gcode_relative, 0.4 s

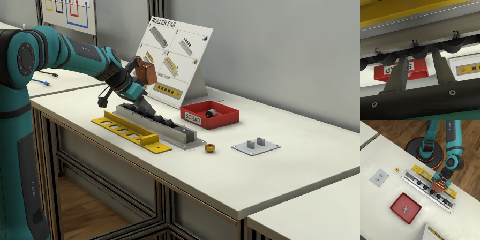R 699 1 54, 55 -32 -77, 50 86 0, 38. Camera -916 -833 602, 87 39 -31, 40 -92 -3

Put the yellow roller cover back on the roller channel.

G91 G1 X-16.1 Y0.5 Z27.6 A0.4 B0.0 C20.8 S26.4
